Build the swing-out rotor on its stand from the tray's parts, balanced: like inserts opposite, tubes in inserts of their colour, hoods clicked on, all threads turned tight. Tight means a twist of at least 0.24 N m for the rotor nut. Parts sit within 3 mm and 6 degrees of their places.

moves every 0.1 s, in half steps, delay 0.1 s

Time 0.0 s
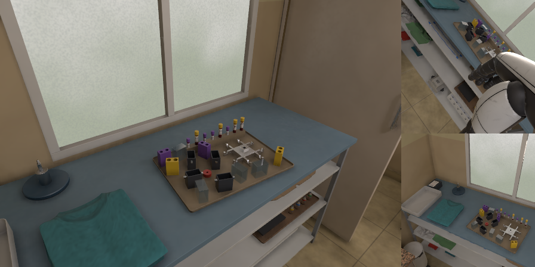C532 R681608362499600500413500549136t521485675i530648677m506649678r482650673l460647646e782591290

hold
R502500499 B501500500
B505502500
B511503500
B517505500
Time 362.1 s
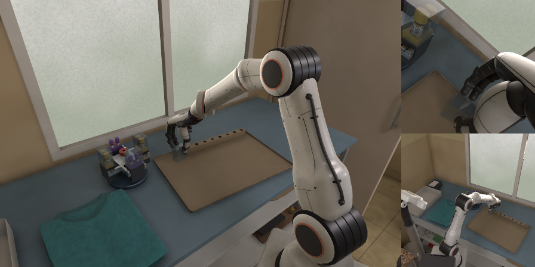C532 R482663482497600502432497573043t521534677i534599678m509599678r486557594l469555585e553545382

R501502498
hold
Rt500504500i500498500m500498500
Rt500506500i500495500m500496500
Rm500496500
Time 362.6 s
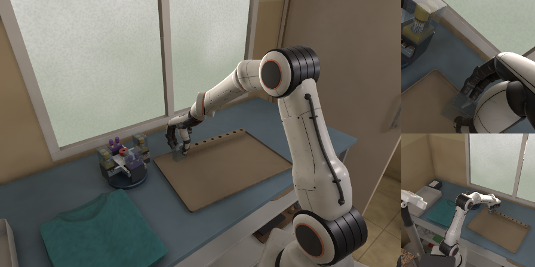C532 R482664482497600503432496573043t521535677i534599678m509599678r486557594l469555585e552546383

Rt500505500i500495500m500496500
Rt500499500i500495500m500496500
Rt500499500i500499500m500495500
Rt500508498i500498499m500498499l501500499
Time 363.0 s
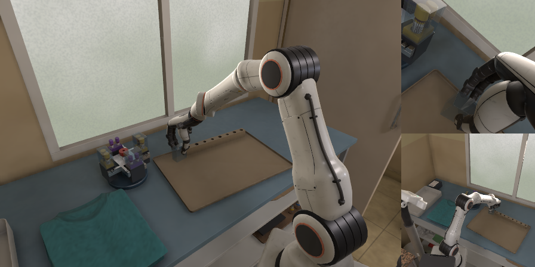C532 R482664482497600503432496573034t521539677i534594678m509594678r486557594l469555585e552546383

Rt502523494i499493498m500495497r500501496l501501497
Rt503534489i498486496m499489495r500500496l501501496
Rt503533489i498484495m499486494r500500496
Ri498482494m499484494r500500496l501501496
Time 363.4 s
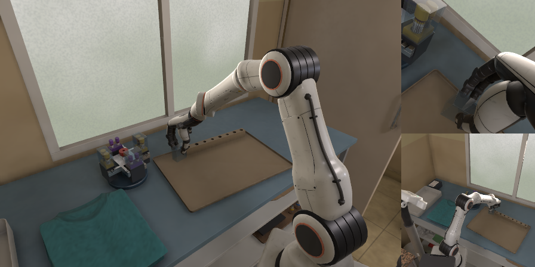C532 R482664482497600503432496573030t521542676i534593678m509594677r486558591l470556582e552546383

Ri498482495r500500496
Rr500501496l501501497
Ri497484495r500501496l500501497
hold
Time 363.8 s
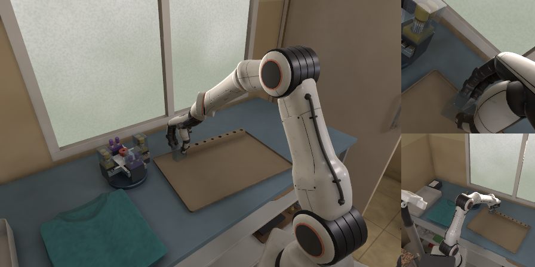C532 R482664482497600503432496573030t521542676i534593678m509593677r486557586l470557578e552546383

Rt504532489m499486495r499501496l500501497
hold
Rr499501497l500501497
R500496496
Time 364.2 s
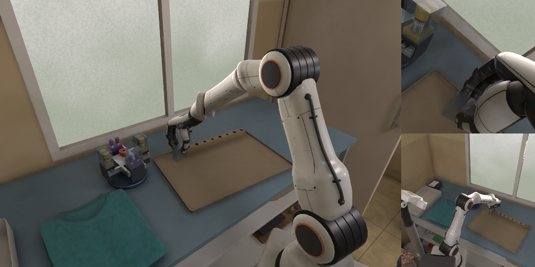C532 R482664482497600503432496573030t521542676i533593678m508593677r486558582l469559574e552546383

Ri498483495r500502498
hold
hold
R501484498
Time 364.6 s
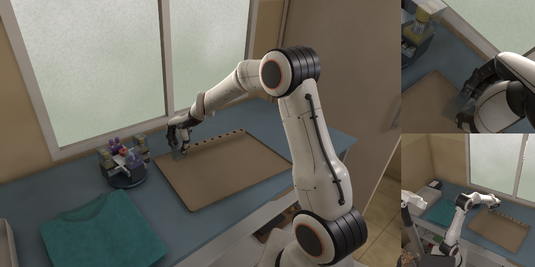C532 R482664482497600503432496573030t521542676i533593678m508593677r486560580l469559572e552546383

R501464498
R497434498
R493412496
R484398495
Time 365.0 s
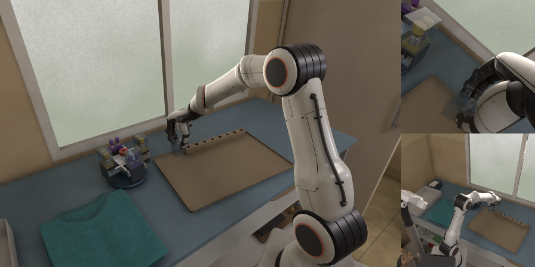C532 R481651481497600503432496573030t521542676i533593678m508593677r486560580l469559572e555543378

R474396493
R458400488
R448408484
R433424479
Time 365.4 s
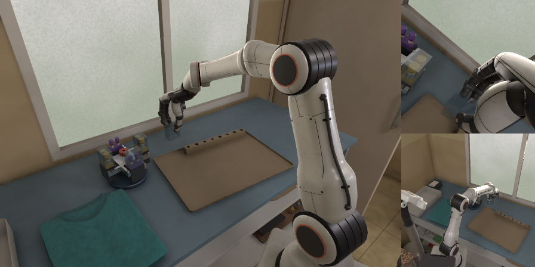C532 R474633480497600503432496573030t521542676i533593678m508593677r486560580l469559572e555541374

R421436476
R410454474
R404466473
R399480470498498499500
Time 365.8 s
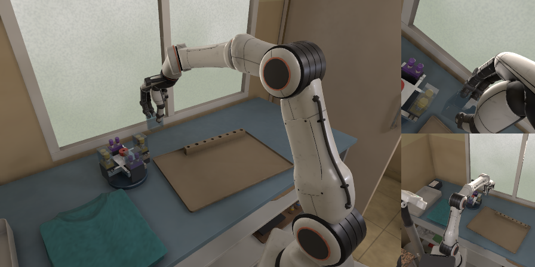C532 R456621475498600502432497573030t521542676i533593678m508593677r486560580l469559572e550542373

R399486470
R400492471
R400496471
R405510471
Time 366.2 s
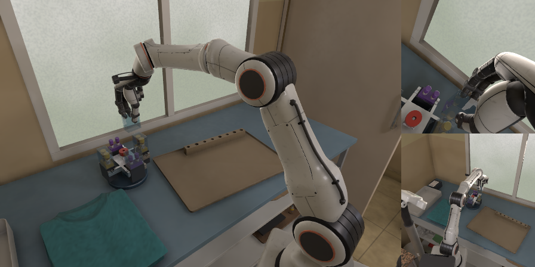C532 R434618468499600501431498573030t521542676i533593678m508593677r486560580l469559572e539548376

R419522475
R447528483
R476526492
R497516498
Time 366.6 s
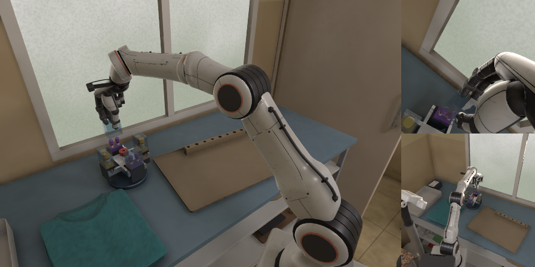C532 R419623464499600501431499573030t521542676i533593678m508593677r486560580l469559572e528556378

hold
hold
hold
hold
hold
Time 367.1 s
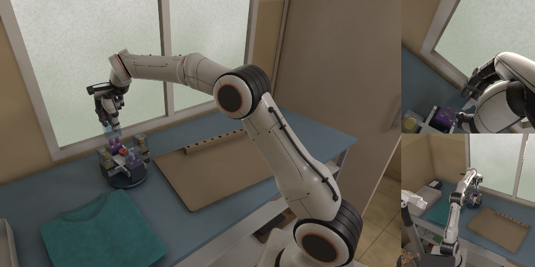C532 R419625464498600502431498573030t521542676i533593678m508593677r486560580l469559572e528556378

hold
R503498499
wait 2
R503500499501500503500
R503504499502498504500
R503514499504498505500
R503526499504498505500
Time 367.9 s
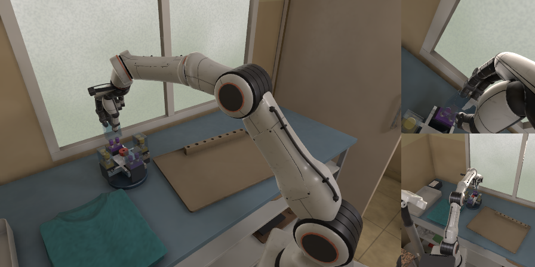C532 R419626464497600502431496572030t521542676i533593678m508593677r486560580l469559572e529555378

R503532499t503531490r500501499
R503534499
R501528498
R501518498
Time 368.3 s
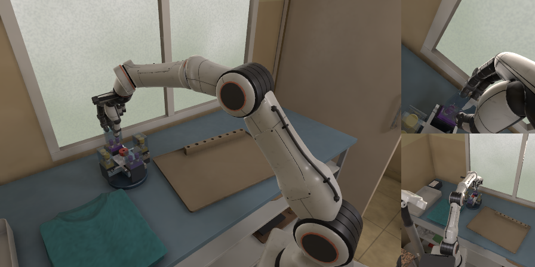C532 R419633464495600504430494571030t521542676i533593678m508593677r486561579l469559572e529555378

R501506498
hold
hold
hold
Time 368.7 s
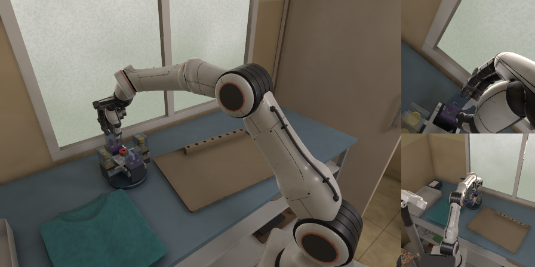C532 R419635464495600504430493571030t521542676i533593678m508593677r486561579l469559572e529555378

R503498499
R503500499498502499500
R502504501
R500508500498500499500
R501510498
R503510499
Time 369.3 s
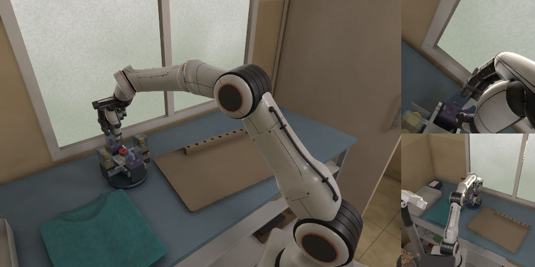C532 R418636464495600503431495572030t521542676i533593678m508593677r486561579l469559572e528556379

R503514499
R503510499
R504508498
R504510498
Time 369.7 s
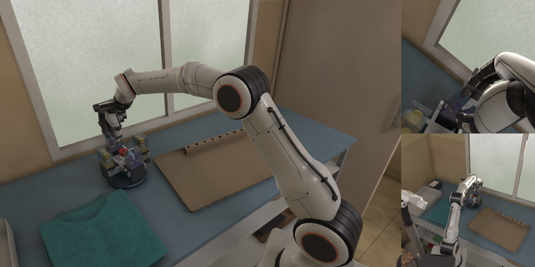C532 R419639464495600503431495572030t521542676i533593678m508593677r486561579l469559572e528556379

R503514499
R503520499
R503524499
R504528498
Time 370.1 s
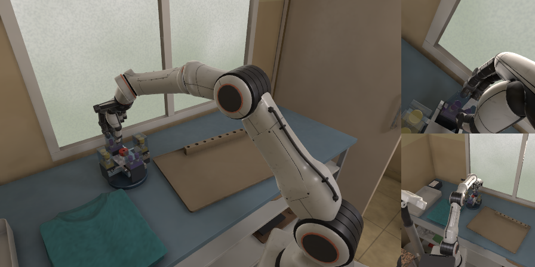C532 R418639464495600503431494572029t521542676i533593678m508593677r486561579l469559572e528556379

R504532498t504532489i498484495
R503498499
R503498499498500499500
hold
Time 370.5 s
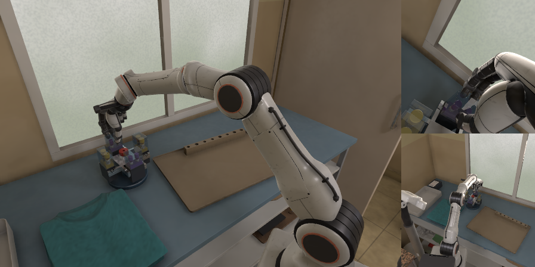C532 R419639464495600503431495572030t521542676i533593678m508593677r486561579l469559572e528556379

hold
hold
hold
R503496499
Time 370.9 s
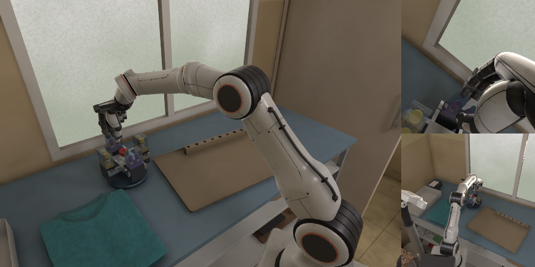C532 R418639464495600503431495572030t521542676i533593678m508593677r486561579l469559572e528556379

R503492499
hold
hold
hold
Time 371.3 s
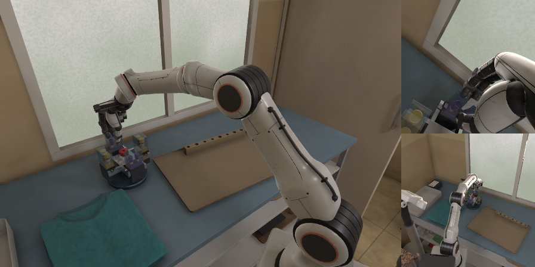C532 R419639464495600503431495572030t521542676i533593678m508593677r486561579l469559572e528556379

hold
R503498499
R503502499t502525493i499488497m500489496
Rt501508498i500496499m500496499
Rt500499500i500501500m500501500
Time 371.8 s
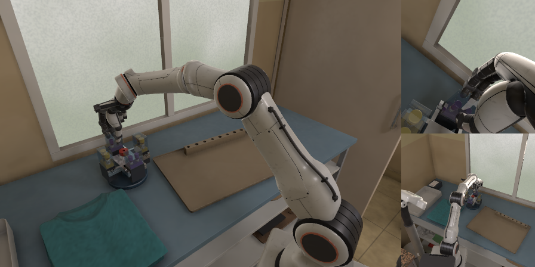C532 R419639465495600503431495572030t521542676i533593678m508593677r486561579l469559572e528556379

Rt500499500i500501500
Rt500499500i500502500m500502500
Rt500499500i500502500m500502500
Rt500498500i500502500m500503500
Rm500502500
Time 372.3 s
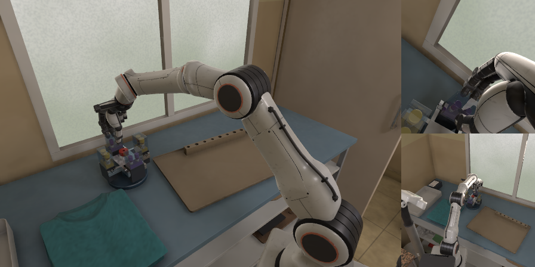C532 R419639464495600503431495572036t521538677i534596678m508596677r486561579l469559572e528556379

Ri499500500m500499500
Rt500498500i500499500m500499500r500498505l500498504
Ri501500500
Ri501501500r500497510l501497508
Ri500501500m500501500l501499505
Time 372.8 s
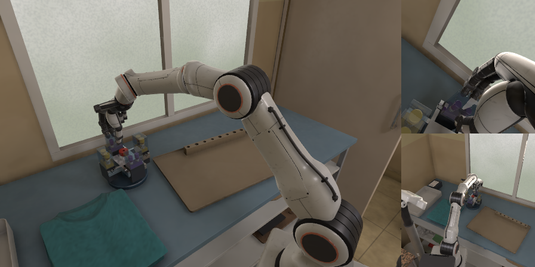C532 R419639464495600503431495572038t521536677i533596678m508596677r486559583l469558575e528556379

Rr500500505l500500505
R501488498r500500503l500500502
R501480498r500500503l500500502
Rl501500502
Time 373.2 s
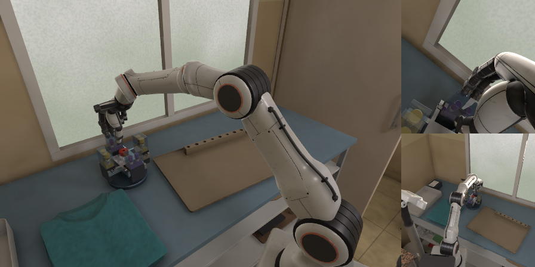C532 R419639464495600503431495572039t521536677i534597678m508597677r486558590l469557582e528556379

R503494499r500499502l501500502
hold
R503498499l500499501
Rl500499501
Rt500495501i499508502m500495497
Rt500479503i496524503m499477481
